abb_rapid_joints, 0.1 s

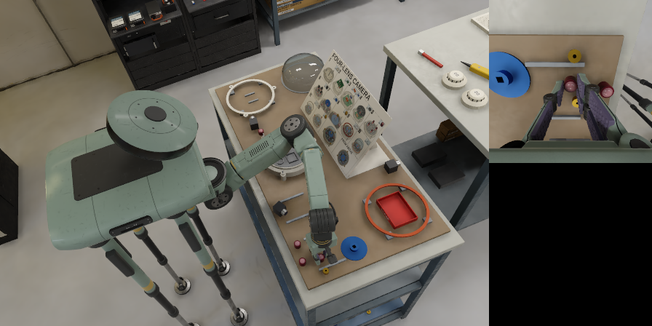R joints -8 110 79 114 68 91 -18, 486 -338 41, 0 0 -100, -100 -1 0, 22. Torso joints 598. Base. Camera 236 -816 1312, 9 60 -80, 93 -33 -14
MoveAbsJ [-8.4,109.8,79.1,113.9,67.6,91.4,-18.2], vmax, fine, tool0;
g_MoveTo 22.0;
Set_torso [597.6];
Set_base [0.0,0.0,0.0];

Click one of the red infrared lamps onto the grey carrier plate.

MoveAbsJ [-8.5,110.1,78.6,113.7,67.1,91.8,-18.1], vmax, fine, tool0;
g_MoveTo 13.6;
Set_base [0.0,0.1,0.0];
